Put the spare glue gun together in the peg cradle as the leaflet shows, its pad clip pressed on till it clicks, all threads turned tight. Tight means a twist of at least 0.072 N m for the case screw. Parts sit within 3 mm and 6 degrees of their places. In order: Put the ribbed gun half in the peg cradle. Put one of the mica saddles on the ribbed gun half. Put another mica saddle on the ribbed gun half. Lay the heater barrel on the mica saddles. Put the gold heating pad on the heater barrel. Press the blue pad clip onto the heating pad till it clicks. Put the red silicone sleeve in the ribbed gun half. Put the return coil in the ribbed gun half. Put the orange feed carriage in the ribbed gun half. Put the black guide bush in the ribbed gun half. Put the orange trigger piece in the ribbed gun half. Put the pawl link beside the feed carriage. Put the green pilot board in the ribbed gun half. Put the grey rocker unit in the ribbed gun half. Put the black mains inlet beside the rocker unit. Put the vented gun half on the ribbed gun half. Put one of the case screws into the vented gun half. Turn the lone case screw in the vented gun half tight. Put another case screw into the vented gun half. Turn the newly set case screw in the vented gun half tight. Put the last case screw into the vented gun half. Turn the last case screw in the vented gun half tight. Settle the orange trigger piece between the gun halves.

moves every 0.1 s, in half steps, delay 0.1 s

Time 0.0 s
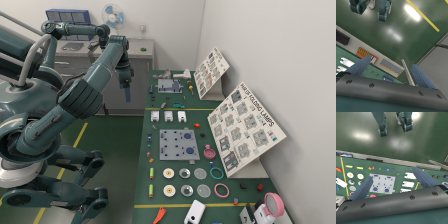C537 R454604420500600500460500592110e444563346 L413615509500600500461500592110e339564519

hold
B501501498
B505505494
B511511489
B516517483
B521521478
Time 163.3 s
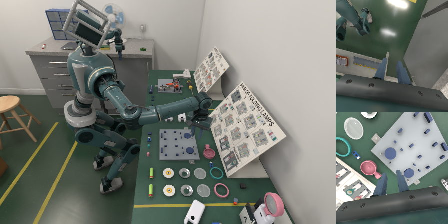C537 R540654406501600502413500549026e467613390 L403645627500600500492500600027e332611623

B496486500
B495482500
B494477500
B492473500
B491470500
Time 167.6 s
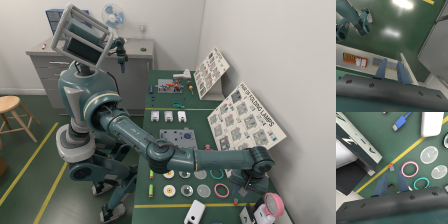C537 R572660335500600501410500543026e496609339 L420645566500600500492500600027e348611561

R500546500
R500546500
R500534500
R500518500
R500508500
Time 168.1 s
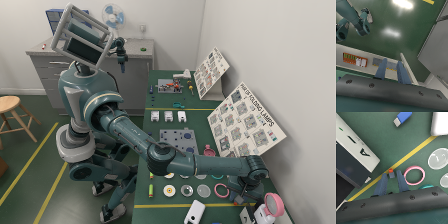C537 R572670335500600501409500542026e496612339 L420645566500600500492500600027e348611561

hold
hold
R500500500500500500482
hold
hold
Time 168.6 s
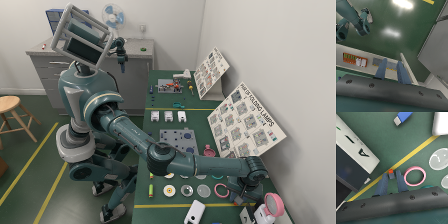C537 R572671335500600501409500542019e496612338 L420645566500600500492500600027e348611561

hold
hold
hold
R500488500500500500504
R500472500
R499452502500498500500
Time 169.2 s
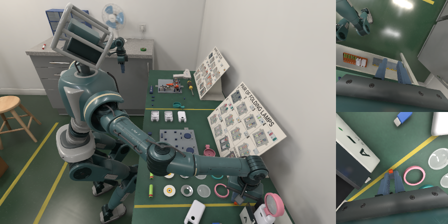C537 R572669335500600501409500542013e496612338 L420645566500600500492500600027e348611561

R496440507500494500500
R491446529500476500500
R484462554500456500500
R474478582500434500500
R466492601502418501500
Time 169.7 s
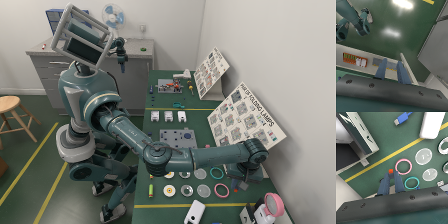C537 R569656343501600501402501519013e494610337 L420645566500600500492500600027e348611561

R464498610502408501500
R464498613502406501500
R463498612502408501500e508492509
R463498614500408500500e514488514
R464498613500408500500e522488521
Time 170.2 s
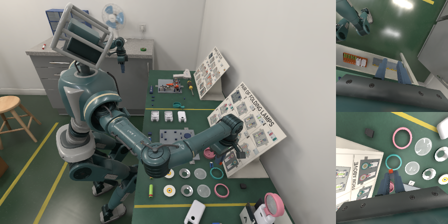C537 R559655373500600500421501438013e493610335 L420645566500600500492500600027e348611561

R464498610502408501500e527488527
R465498609502410501500e530486533
R465498611502410501500e534488538
R465496611502408501500e536484545
R464498613502406501500
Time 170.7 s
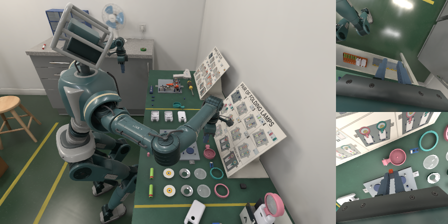C537 R549655403500600500496500400013e500606343 L420645566500600500492500600027e348611561

R464496613501408498500
R464498610500410500500
R464498610502408501500
R465498611502408501500e533482579
R465496611503408500500
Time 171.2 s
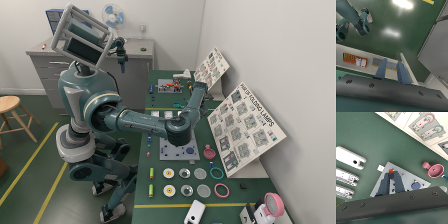C537 R539654434500600500575500433013e511603361 L420645566500600500492500600027e348611561

R465496609501408498500
R464498610500408500500
R465498611502408501500
R464496613502408501500
R467496610503408500500
